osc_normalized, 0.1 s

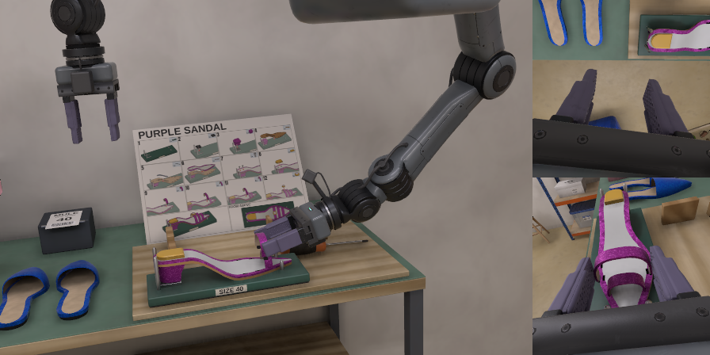R 345 -68 85, 55 79 -28, 82 -57 0, 65. L 509 175 334, 1 -1 -100, -71 -71 0, 56. Base. Camera -415 716 504, 67 -70 -25, -74 -67 -7

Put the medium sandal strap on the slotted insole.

[0.012, 0.019, -0.031, 0.000, 0.000, 0.000, -0.32, 0.000, 0.000, 0.000, 0.000, 0.000, 0.000, -0.19, 0.000, 0.000, 0.000]
